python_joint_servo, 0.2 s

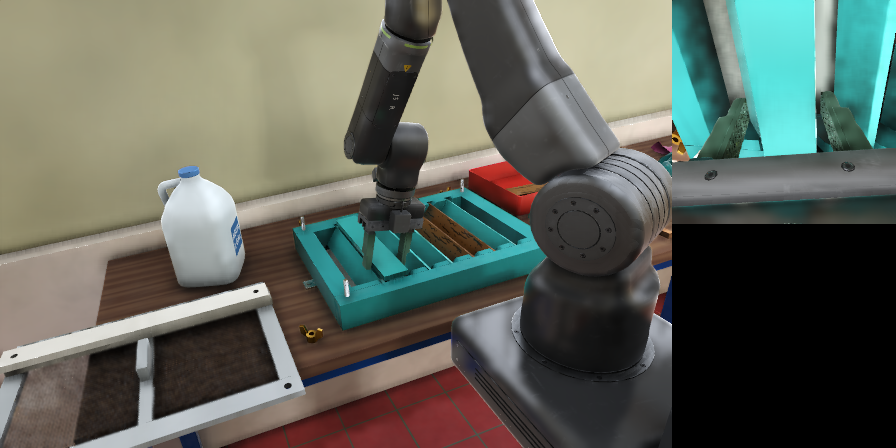R joints -23 41 111 25 26 1, 401 126 63, 0 19 -98, 0 -98 -19, 60. Torso joints 448. Base. Camera -301 420 533, 86 -25 -45, -33 -94 -9
arm.servo_j([-0.405, 0.721, 1.935, 0.429, 0.445, 0.017])
arm.gripper.move(0.060)
torso.move(0.448)
base.move(0.000, 0.000, 0.000)

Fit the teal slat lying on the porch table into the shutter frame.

arm.servo_j([-0.258, 0.741, 1.900, 0.785, 0.543, -0.434])
